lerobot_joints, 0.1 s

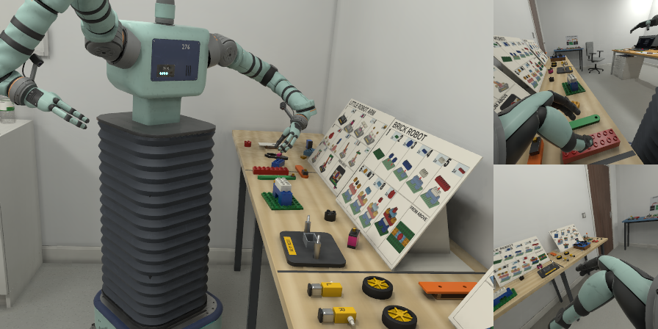R joints 120 57 138 115 -49 -121 -58, 312 -432 266, 20 82 -54, 97 -24 0, 81, tips 13 -10 103, 18 89 104, 3 90 105. L joints -11 73 -11 109 137 -58 -11, 297 305 99, -34 -56 -75, -86 52 0, 39, tips 12 -14 105, 18 -65 105, 4 -65 105. Torso joints 300. Base. Camera 1273 -865 464, -67 69 -28, 70 71 7
{"right_j1.pos": 120.2, "right_j2.pos": 57.4, "right_j3.pos": 137.8, "right_j4.pos": 114.7, "right_j5.pos": -49.4, "right_j6.pos": -120.9, "right_j7.pos": -58.2, "right_grip.pos": 100, "right_thumb_x.pos": 12.6, "right_thumb_y.pos": -10.4, "right_thumb_z.pos": 103.3, "right_index_x.pos": 17.8, "right_index_y.pos": 89.0, "right_index_z.pos": 104.3, "right_middle_x.pos": 3.4, "right_middle_y.pos": 89.6, "right_middle_z.pos": 105.3, "left_j1.pos": -10.7, "left_j2.pos": 72.8, "left_j3.pos": -11.1, "left_j4.pos": 109.2, "left_j5.pos": 136.9, "left_j6.pos": -58.3, "left_j7.pos": -11.3, "left_grip.pos": 48, "left_thumb_x.pos": 12.3, "left_thumb_y.pos": -13.8, "left_thumb_z.pos": 104.7, "left_index_x.pos": 17.8, "left_index_y.pos": -65.3, "left_index_z.pos": 105.3, "left_middle_x.pos": 3.8, "left_middle_y.pos": -64.7, "left_middle_z.pos": 104.9, "t1.pos": 299.9, "forward.pos": 0.0, "left.pos": 0.0, "turn_left.pos": 0.0}

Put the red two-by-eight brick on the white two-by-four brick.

{"right_j1.pos": 120.1, "right_j2.pos": 57.4, "right_j3.pos": 137.9, "right_j4.pos": 114.6, "right_j5.pos": -49.4, "right_j6.pos": -120.9, "right_j7.pos": -58.2, "right_grip.pos": 100, "right_thumb_x.pos": 12.6, "right_thumb_y.pos": -10.3, "right_thumb_z.pos": 103.3, "right_index_x.pos": 17.8, "right_index_y.pos": 89.0, "right_index_z.pos": 104.3, "right_middle_x.pos": 3.4, "right_middle_y.pos": 89.6, "right_middle_z.pos": 105.3, "left_j1.pos": -7.5, "left_j2.pos": 69.3, "left_j3.pos": -14.9, "left_j4.pos": 103.7, "left_j5.pos": 138.1, "left_j6.pos": -65.6, "left_j7.pos": -16.0, "left_grip.pos": 48, "left_thumb_x.pos": 12.5, "left_thumb_y.pos": -13.7, "left_thumb_z.pos": 104.7, "left_index_x.pos": 17.8, "left_index_y.pos": -65.4, "left_index_z.pos": 105.3, "left_middle_x.pos": 3.8, "left_middle_y.pos": -64.8, "left_middle_z.pos": 104.8, "t1.pos": 299.9, "forward.pos": -0.1, "left.pos": 0.2, "turn_left.pos": 0.0}
